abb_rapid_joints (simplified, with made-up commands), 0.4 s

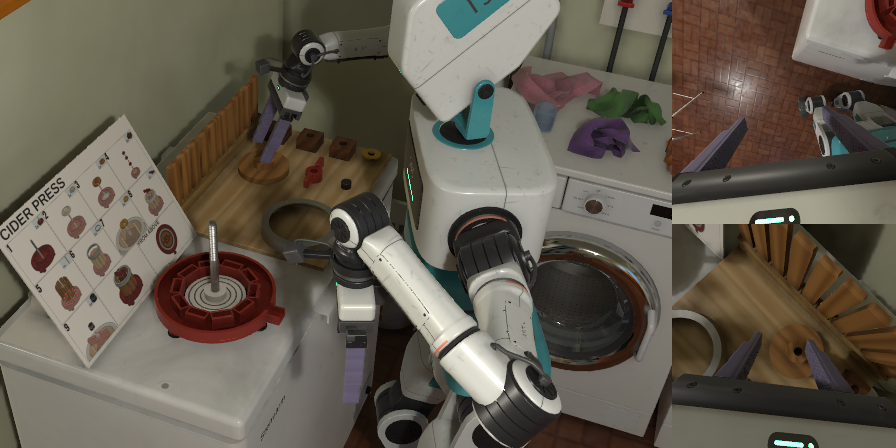R joints 114 100 -113 116 -95 70 4, 409 -462 98, 37 8 -93, 22 -98 0, 74. L joints 153 82 -117 130 -60 111 -128, 270 340 259, 0 0 -100, 0 -100 0, 128. Torso joints 377. Base. Camera 377 1271 1243, -6 -78 -62, -100 5 5
T_ROB_R: MoveAbsJ [113.7,100.0,-113.4,116.0,-95.4,69.5,4.4], v10, fine, tool0;
T_ROB_R: g_MoveTo 74.1;
T_ROB_L: MoveAbsJ [152.7,82.4,-117.1,130.3,-60.2,111.1,-128.2], v10, fine, tool0;
T_ROB_L: g_MoveTo 128.0;
Set_torso [377.1];
Set_base [0.0,0.0,0.0];

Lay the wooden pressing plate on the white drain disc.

T_ROB_R: MoveAbsJ [116.8,102.2,-118.8,110.5,-95.3,67.2,-2.2], v150, fine, tool0;
T_ROB_L: MoveAbsJ [152.5,82.5,-117.2,130.5,-60.5,111.0,-128.2], v10, fine, tool0;
Set_torso [378.7];
